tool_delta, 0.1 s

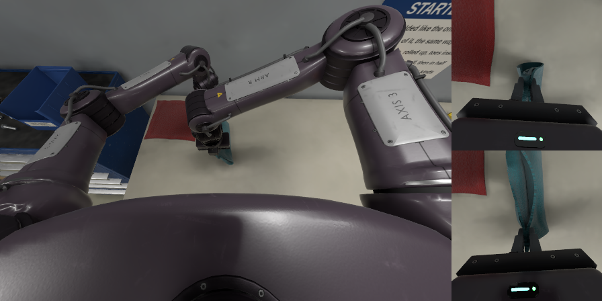R -38 544 279, 5 98 20, 100 -5 2, 10. L -44 543 440, 9 98 15, 100 -10 2, 14. Base. Head 0 63. Camera 657, 0 89 45, 100 0 0

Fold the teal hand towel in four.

R500502498500500499496 L500501498501500500494 B500500500 E500500
